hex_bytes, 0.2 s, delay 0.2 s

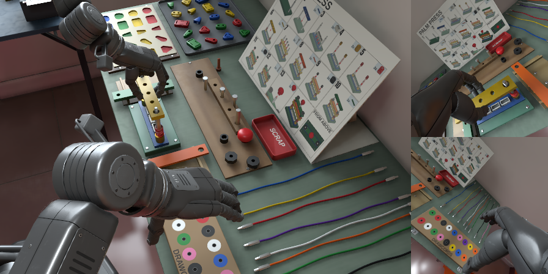R -29 538 323, 0 100 0, 86 0 51, 96, tips 15 -12 123, 21 106 124, 4 106 125, -13 107 122, -28 104 102. L -141 663 738, 1 100 -2, -94 0 -34, 24, tips 15 -28 124, 24 -67 126, 5 -67 125, -10 -43 56, -22 -42 51. Camera 784, -1 74 67, 100 1 0

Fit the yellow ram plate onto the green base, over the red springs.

8008008008008008000008008008008008008008008008008008008008008008008017F887B800800800E6B800800800800800800800800800800800800800800800
